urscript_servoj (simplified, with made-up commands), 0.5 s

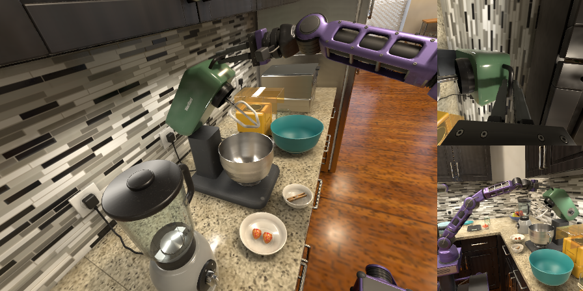R joints 10 33 -15 43 52 30 49, 797 -151 497, 99 1 -13, 13 -2 99, 11. Torso joints 56. Camera 482 400 601, 48 -69 -54, -86 -48 -16
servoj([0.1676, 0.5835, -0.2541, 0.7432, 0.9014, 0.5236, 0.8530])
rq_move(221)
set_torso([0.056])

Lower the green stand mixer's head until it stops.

servoj([0.3585, 0.3238, -0.0064, 1.2675, 1.1948, 0.5045, 0.3541])
rq_move(255)
